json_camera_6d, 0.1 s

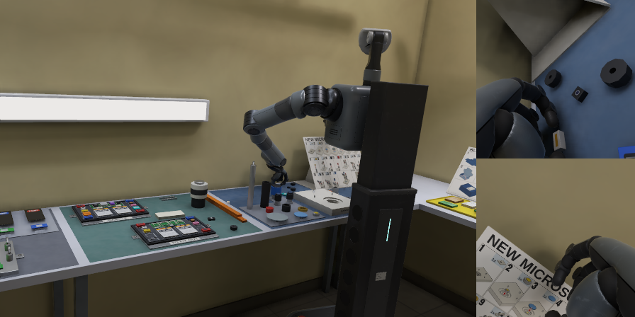R 514 -163 2201, -7 98 20, -53 -21 82, 16, tips 17 24 108, 26 69 109, 6 44 75, -13 40 67. L 211 147 2177, -18 91 38, -72 15 -68, 16, tips 17 -24 107, 26 -69 109, 6 -44 75, -13 -40 67. Base. Camera 588, 8 -97 -21
{"right": {"position": [0.514, -0.163, 2.201], "rotation": [-0.842, 0.048, -0.538, -0.535, -0.212, 0.818], "gripper": 0.016, "thumb": [0.017, 0.024, 0.108], "index": [0.026, 0.069, 0.109], "middle": [0.006, 0.044, 0.075], "ring": [-0.013, 0.040, 0.067]}, "left": {"position": [0.211, 0.147, 2.177], "rotation": [0.675, 0.392, -0.625, -0.716, 0.145, -0.683], "gripper": 0.016, "thumb": [0.017, -0.024, 0.107], "index": [0.026, -0.069, 0.109], "middle": [0.006, -0.044, 0.075], "ring": [-0.013, -0.040, 0.067]}, "base": [0.000, 0.000, 0.000]}

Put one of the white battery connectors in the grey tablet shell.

{"right": {"position": [0.514, -0.163, 2.201], "rotation": [-0.842, 0.048, -0.538, -0.535, -0.212, 0.818], "gripper": 0.016, "thumb": [0.017, 0.024, 0.108], "index": [0.026, 0.069, 0.109], "middle": [0.006, 0.044, 0.075], "ring": [-0.013, 0.040, 0.067]}, "left": {"position": [0.211, 0.146, 2.177], "rotation": [0.675, 0.393, -0.624, -0.716, 0.146, -0.683], "gripper": 0.013, "thumb": [0.018, -0.027, 0.107], "index": [0.026, -0.066, 0.109], "middle": [0.006, -0.044, 0.074], "ring": [-0.013, -0.040, 0.066]}, "base": [0.000, 0.000, 0.000]}
